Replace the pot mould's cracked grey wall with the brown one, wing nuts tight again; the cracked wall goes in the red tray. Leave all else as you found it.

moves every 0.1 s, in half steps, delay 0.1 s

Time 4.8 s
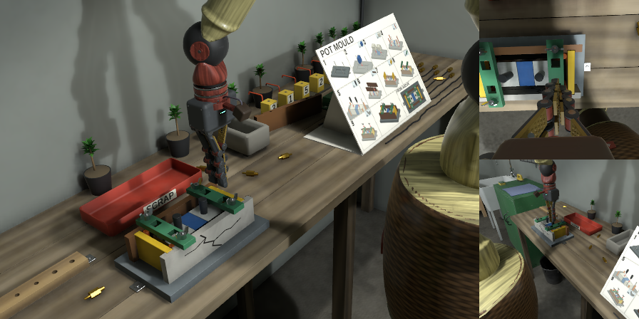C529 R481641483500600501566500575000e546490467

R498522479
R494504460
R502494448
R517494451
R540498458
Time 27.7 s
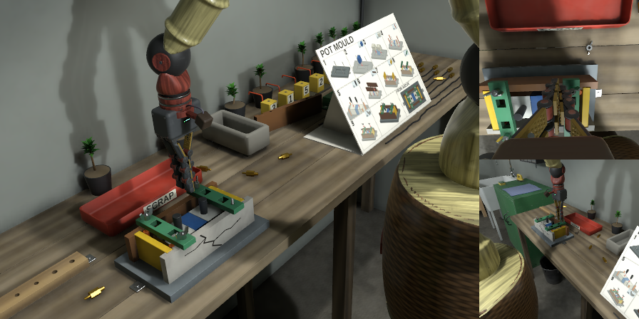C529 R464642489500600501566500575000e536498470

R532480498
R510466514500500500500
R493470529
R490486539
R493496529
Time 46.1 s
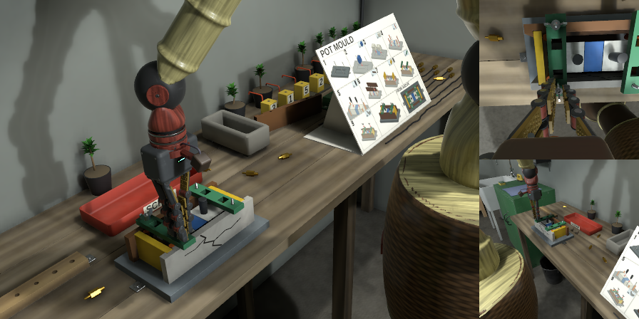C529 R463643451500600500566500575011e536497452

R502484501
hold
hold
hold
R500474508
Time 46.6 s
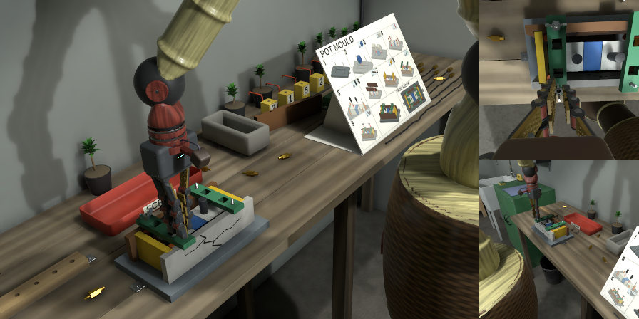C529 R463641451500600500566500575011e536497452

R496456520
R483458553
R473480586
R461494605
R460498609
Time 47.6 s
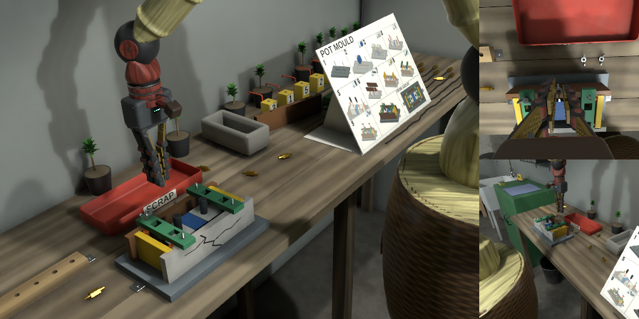C529 R446638496500600499566500575011e528504473

R489588536
R499606510
R502600501
R503578499
R503554499
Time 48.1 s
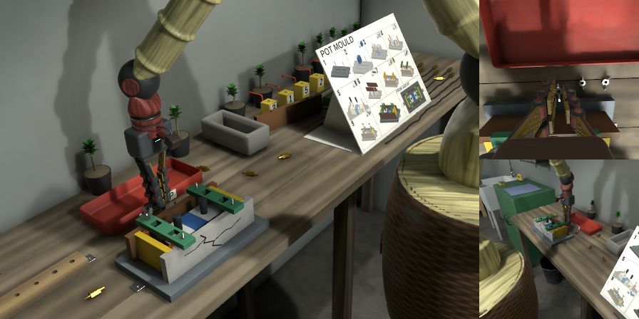C529 R445661498501600500566500575011e518518477

R503534499
R504524499499500502515
R503512499
hold
Re483506501
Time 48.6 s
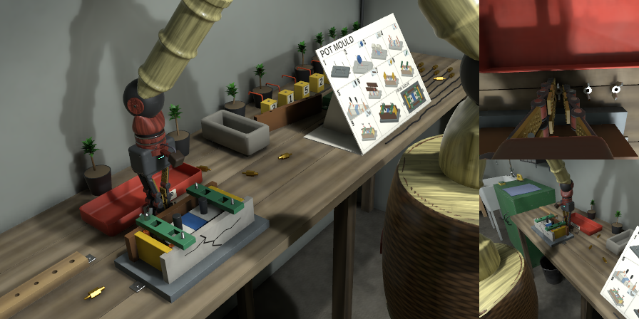C529 R445667498499600500566500575018e516522478

hold
hold
hold
hold
hold
R504476501
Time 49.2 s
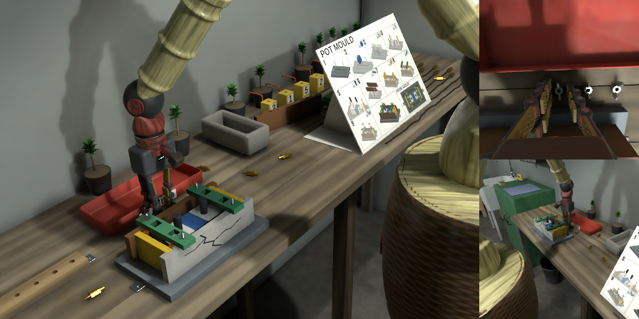C529 R445667498500600500566500575026e516522478

R502452501500500500474
R501420503
R504406501
R502396501
R500400494
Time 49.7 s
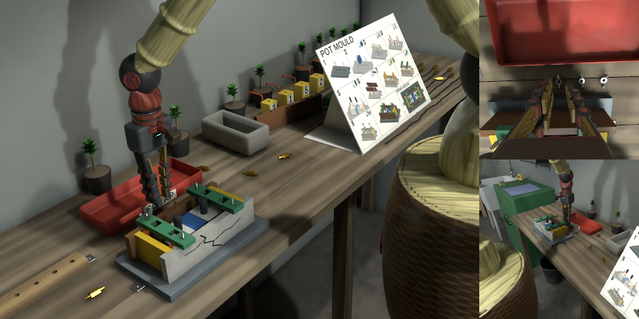C529 R445645498499600500566501575012e523510476

R491416468
R483436440
R478466418
R475486413
R480496424
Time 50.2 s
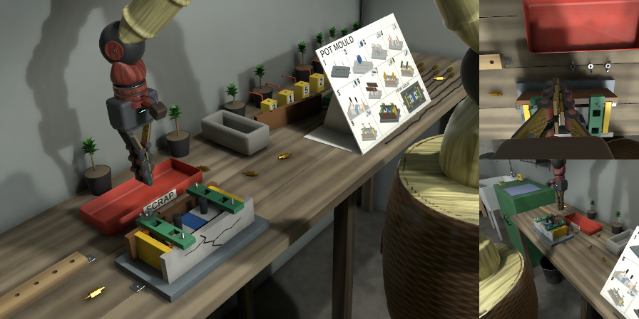C529 R440635483500600500566500575000e525504467

R486496445
R494496471
hold
hold
hold
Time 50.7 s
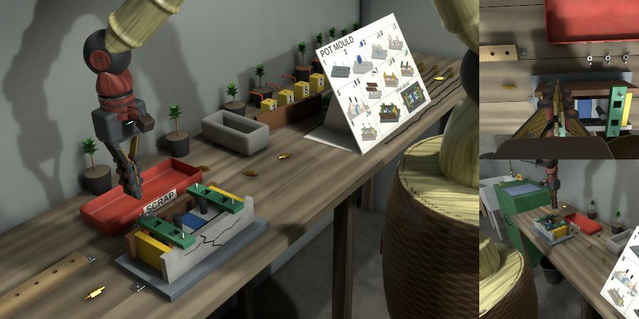C529 R438635475500600500566500575000e524505463

R504512501
R504528501
R504536501
R501530498
R496516480
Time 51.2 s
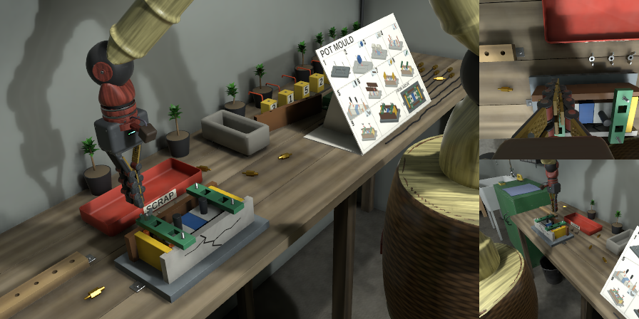C529 R438642475500600500566500575000e521508464

R496504459
R504496449
R520496450
R540498458
R548494473
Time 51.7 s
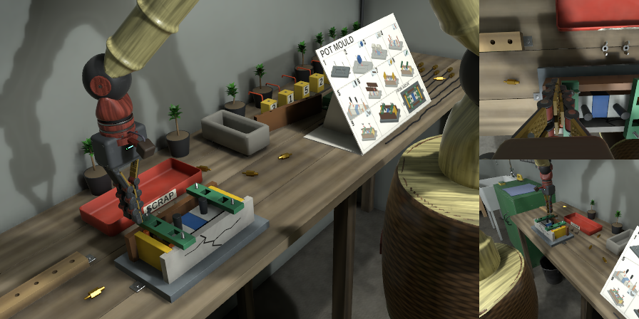C529 R440643464499600500566500575000e523507458

R557496493
R555496511
R545498531
R526496544
R500498548
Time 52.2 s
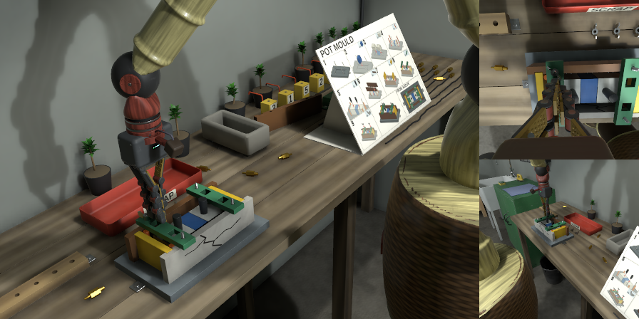C529 R451642467499600500566501575000e529502460

R473498546
R457496543
R453496538
R457496518
R458496493
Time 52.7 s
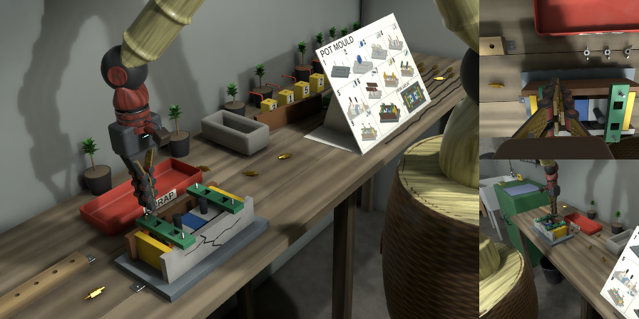C529 R441643476500600500566500575000e523507464

R468494469
R481496452
R500496446
R522498448
R542496461
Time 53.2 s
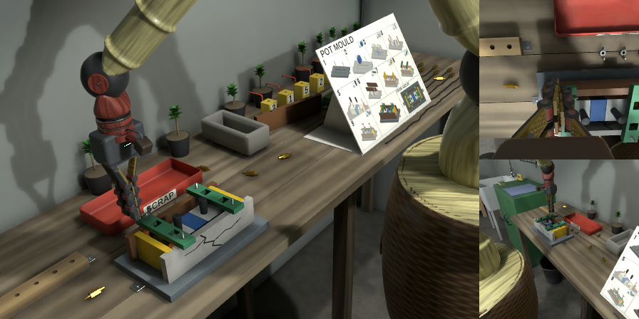C529 R438643465500600500566500575000e522508459

R550494476
R556496495
R553496512
R545498531
R524496543
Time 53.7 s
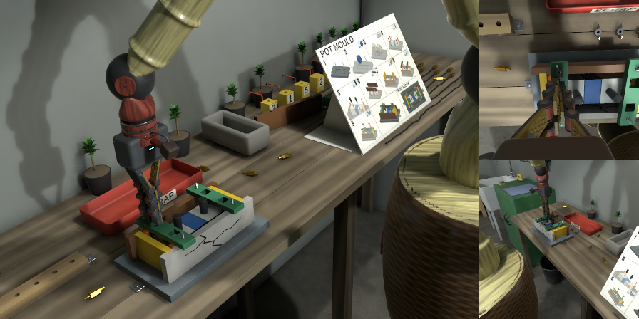C529 R451642466499600500566501575000e529502459

R500498548
R471498545
R458498541
R453496538
R455496515
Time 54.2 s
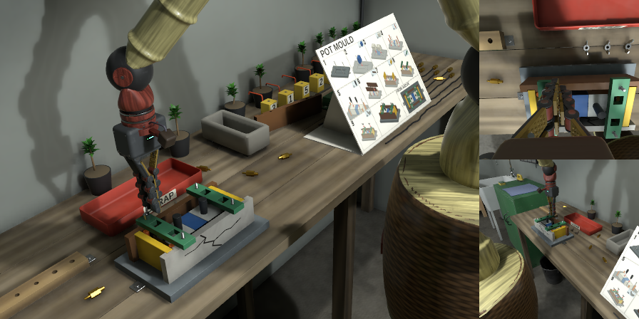C529 R443643476500600500566500575000e524506464

R457494491
R468496467
R482498450
R505498445
R520496450
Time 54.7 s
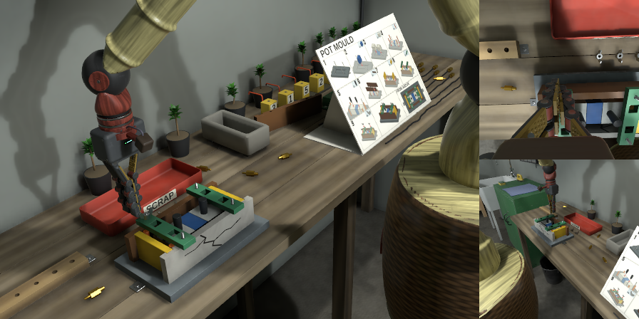C529 R438643466500600500566500575000e521509460

R522494471
R509494490
hold
hold
R523498493
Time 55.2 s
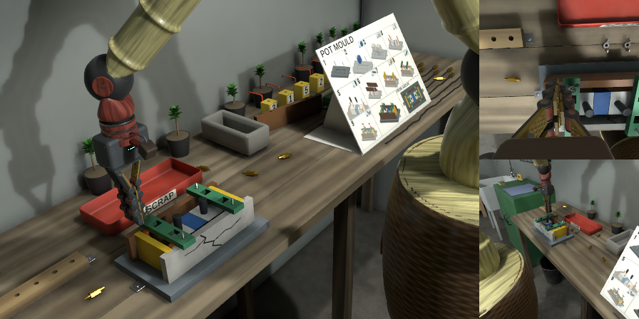C529 R439643464500600500566500575000e522508458

R544496487
R561496494
R557494512
R542496532
R522496545
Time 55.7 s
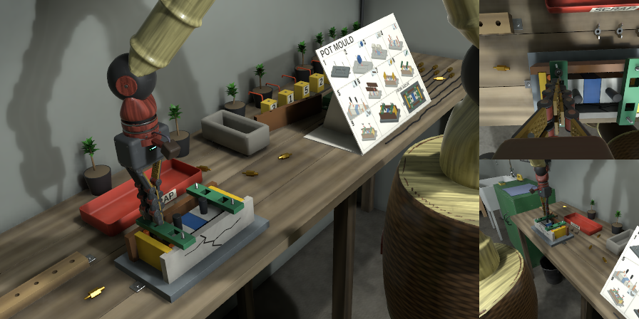C529 R451642466499600500566501575000e529502459

R495500549
R469498545
R456496541
R453496536
R456496513
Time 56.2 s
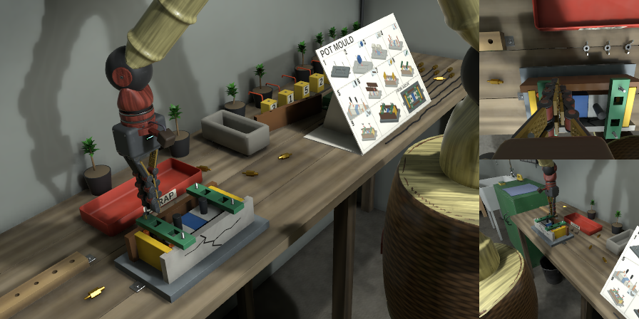C529 R443643476500600500566500575000e524506464

R459496489
R469494465
R484496451
R507496444
R526498450
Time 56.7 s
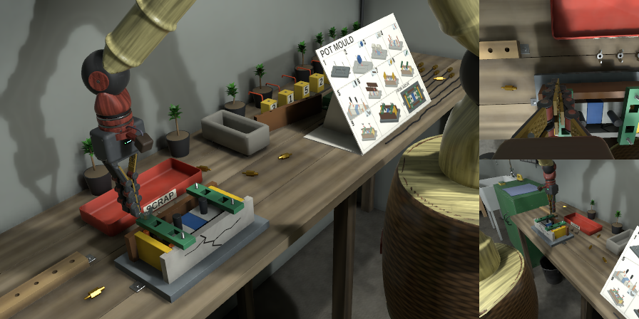C529 R437643468500600500566500575000e521509460

R543496463
R551494478
R558496497
R554498515
R537498535
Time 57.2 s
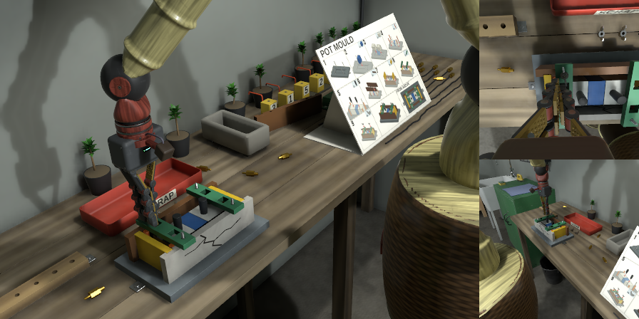C529 R449643463499600500566500575000e528503458

R519496546
R493498548
R469496545
R456496541
R456496534
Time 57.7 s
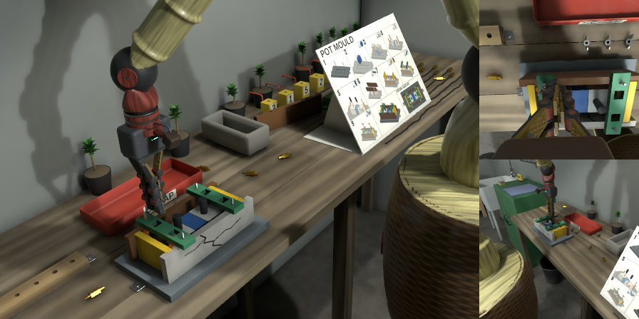C529 R445643475500600500566500575000e526505463

R457498512
R460496487
R470494463
R485496449
R507496444
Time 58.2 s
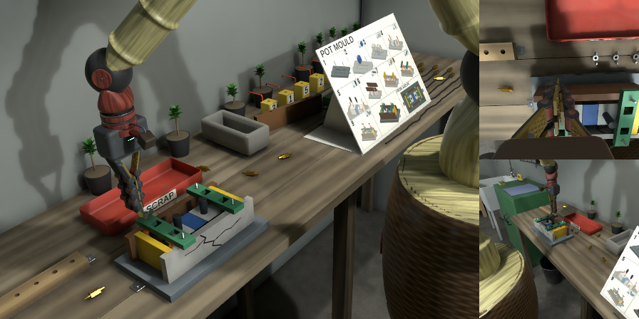C529 R437643469500600500566500575000e521509461

R528498450
R542494465
R548492481500500500526
R532478498
R510466514
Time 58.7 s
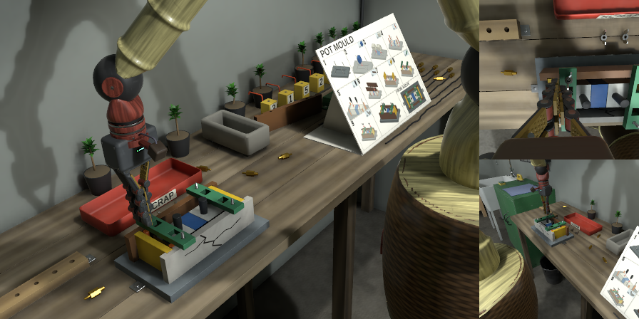C529 R445640462500600501566500575000e526504457

R493468529
R492488539
R495498530
hold
R502494501
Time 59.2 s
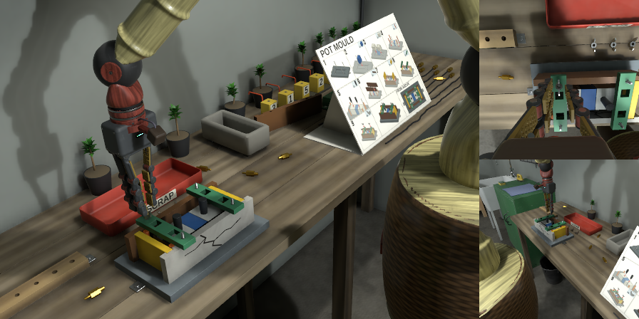C529 R443638468500600500566500575026e526504460

hold
hold
hold
R501506503
R503516503
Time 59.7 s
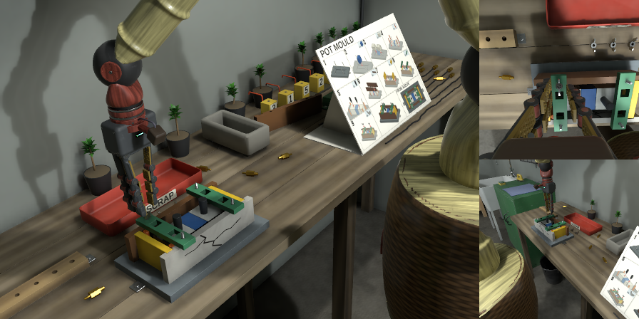C529 R443638468500600500566500575026e526504460

R504522501
R504520501
R504510501
R504502501
hold
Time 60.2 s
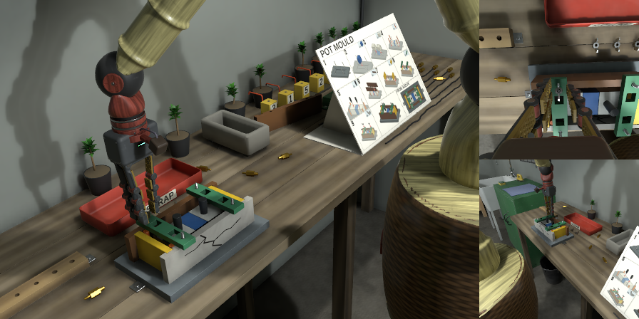C529 R444643468500600500566500575026e524506460

R504496501499500502474
hold
hold
hold
hold
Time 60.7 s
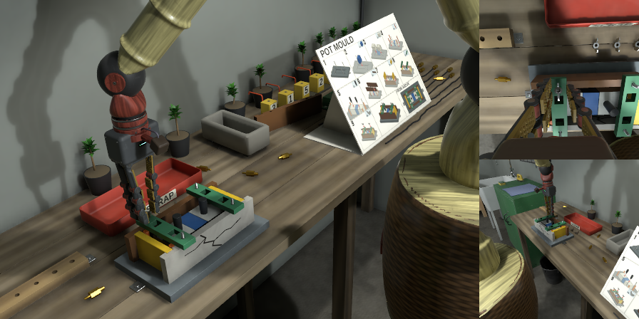C529 R444643468499600500566500575017e524506460

hold
hold
hold
hold
hold
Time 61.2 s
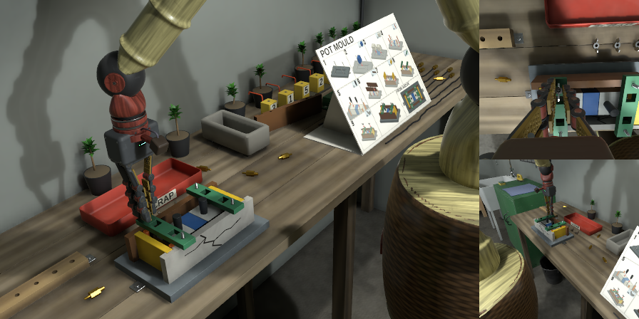C529 R444643468499600500566500575011e524506460

R502492501
R502486501
R502484501
hold
hold
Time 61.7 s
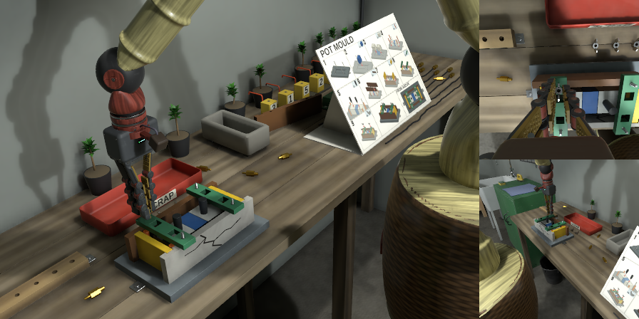C529 R444641468499600500566500575011e525505460

hold
R502476507
R499458516
R489458549
R480480578
R473512592
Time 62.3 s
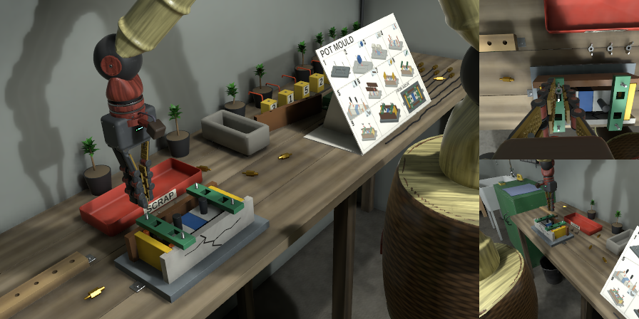C529 R441635477500600500566500575011e526504465

R474538584
R486570552
R496588520
R504596501
R504588499
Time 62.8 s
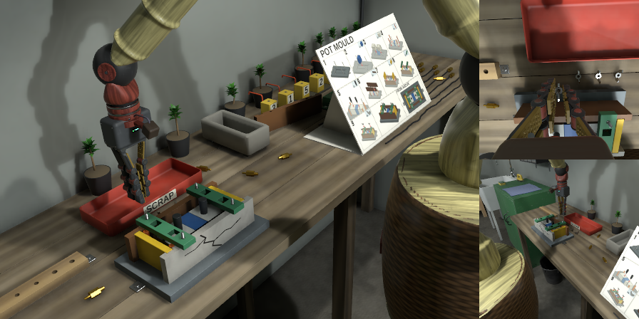C529 R437651489500600500566500575011e517517471

R504568499
R504546501
R502528501
R504522499500498500515
R503512499
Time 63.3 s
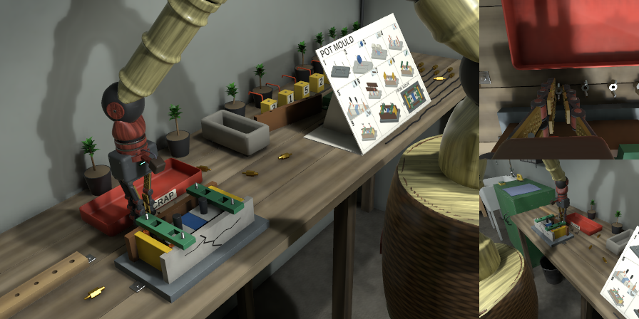C529 R437666489500600500566500575011e512524472

R502502501
hold
hold
hold
hold
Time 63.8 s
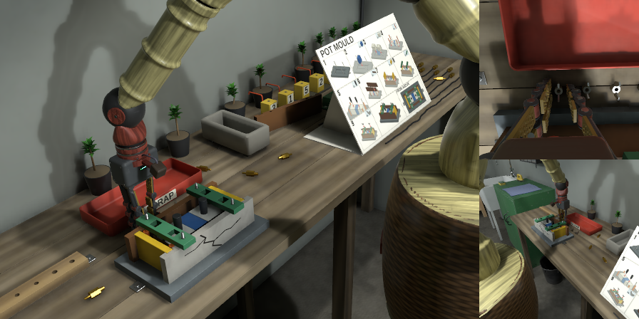C529 R437667489500600500565500576026e512525472

hold
R502470501
R502440501500500500520
R502404501
R504388499
R507384490
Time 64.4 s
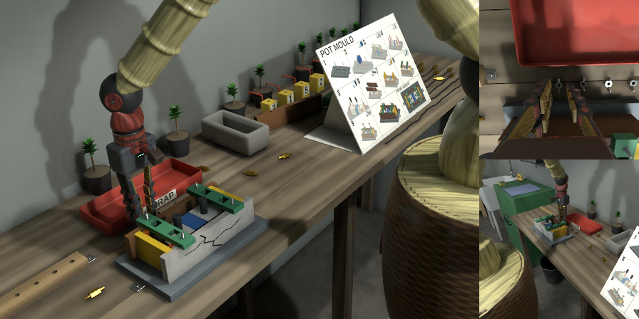C529 R437654489499600500565500576026e518515471

R517396474
R531432441
R545470411
R550498400
R543506409
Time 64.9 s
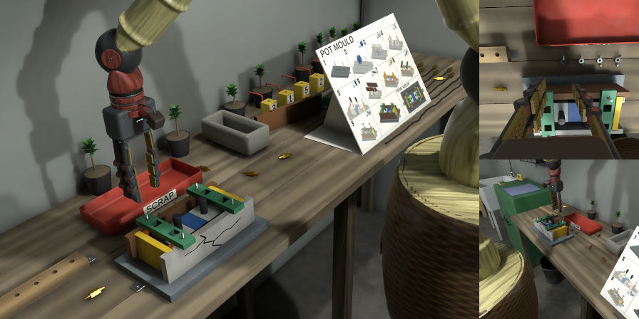C529 R444636475499600501565500576046e528502462

R531522441
R518536470
R509544492
R504542499
R502524501
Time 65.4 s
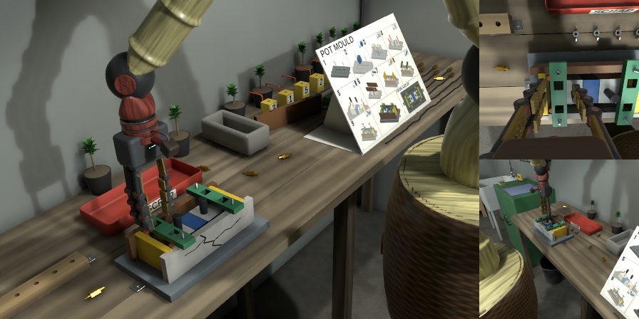C529 R449646464500600500565499576046e526505458

hold
hold
R504496501499500502460
R501498503499500502460
R501498503500502500460
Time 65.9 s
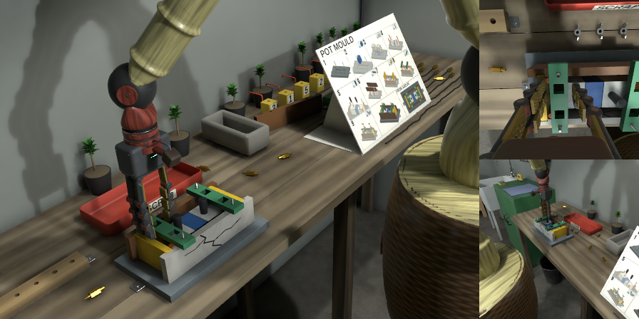C529 R449647464499600500565500576046e526505458

hold
R504496501500500500500
hold
R504496501500500500460
R502496501
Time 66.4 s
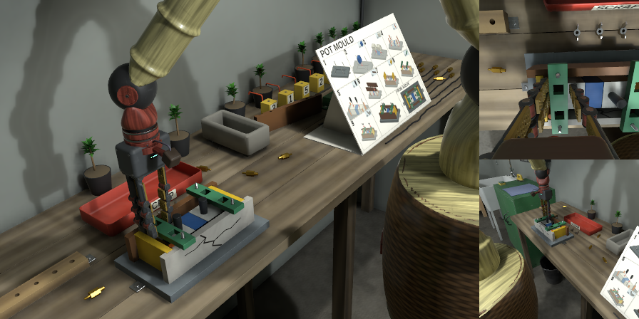C529 R449647464500600500566500575031e526505458

hold
hold
hold
hold
R504482501
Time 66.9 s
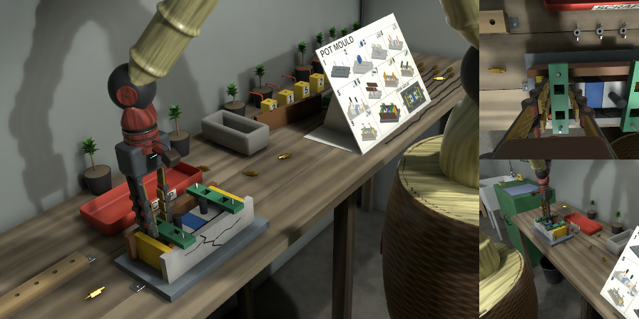C529 R449647464500600500566500575031e526505458

R502464501
R501444496
R497438484
R484452451
R469476417
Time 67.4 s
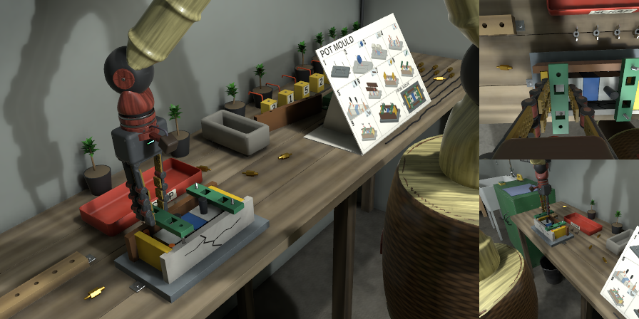C529 R447636459499600500566500575031e530500456

R461494398
R458500394
R463504398
R467514406
R479550435
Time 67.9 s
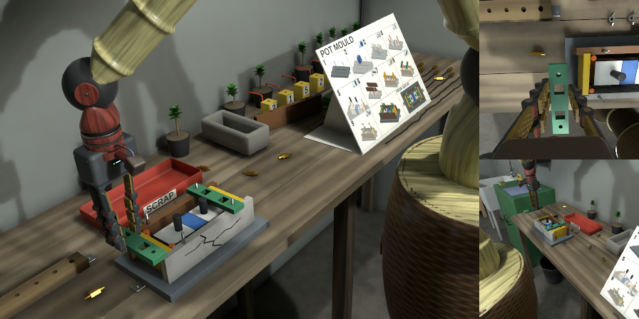C529 R437637433500600501566499575031e522507443

R491588468
R500608494
R501600503
R503576503
R503550503
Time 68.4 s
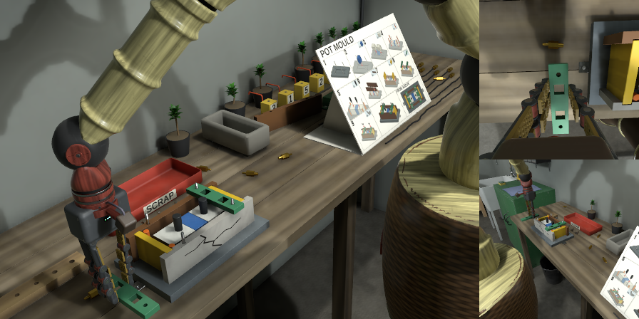C529 R435661428501600500566499575031e513521440

R504532501
R504524501499500502515
R503512503
R503502503
hold
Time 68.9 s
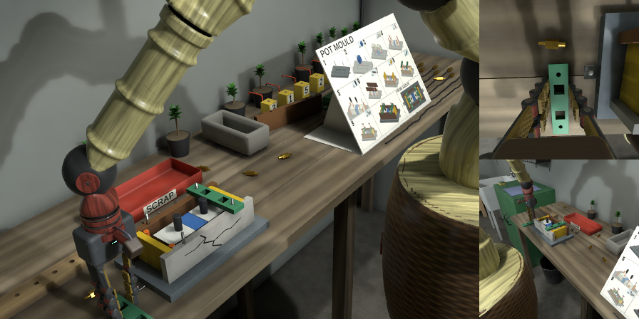C529 R435667429500600500566500575037e511525439

hold
R502496501
hold
hold
R502470501
R502442501
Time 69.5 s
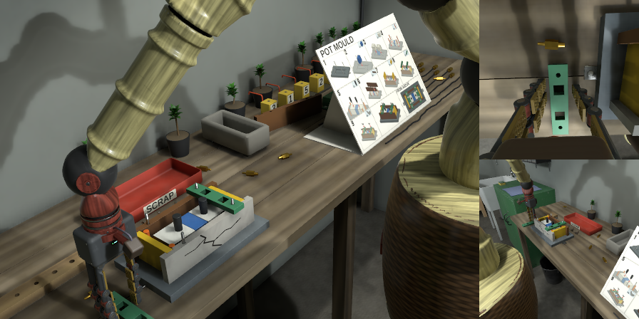C529 R435666429500600500566500575046e512524439

R502408501
R505394504
R506384508
R514394521
R529428553
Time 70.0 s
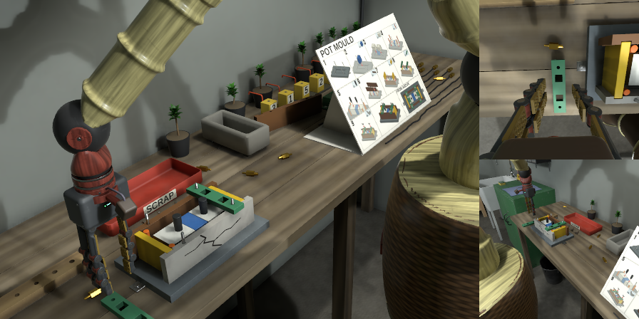C529 R436640430499600500566501575046e522509442

R545466583
R556492601
R556496603
R558498602
R556496601
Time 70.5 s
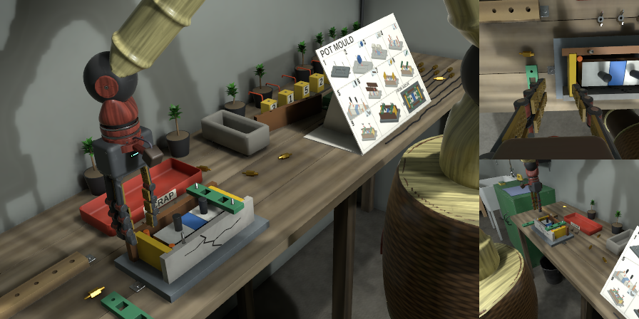C529 R447636451499600500566501575046e531500454

R556498601
R556498601
R556498601
R557498600
R552500594
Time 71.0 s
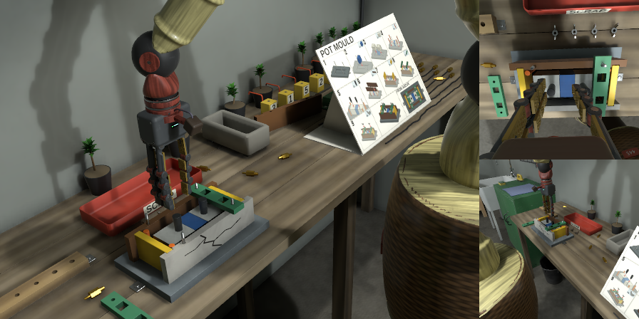C529 R462637477499600499566501575046e539495465

R546506581
R531522556
R519538527
R508544509
R502538501
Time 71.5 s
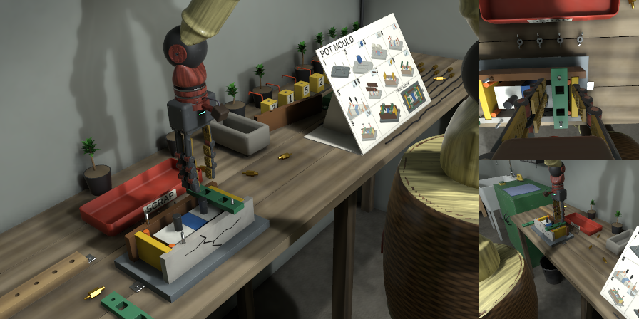C529 R470644492500600500566500575046e539497472

R502522501
hold
R502496501
R502496501500500500460
R502498501500500500460
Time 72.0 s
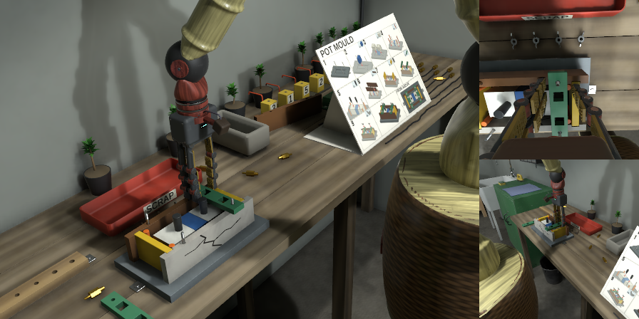C529 R470647492500600500566500575046e537499472

R502498501500500500460
hold
R502496501500500500460
hold
hold
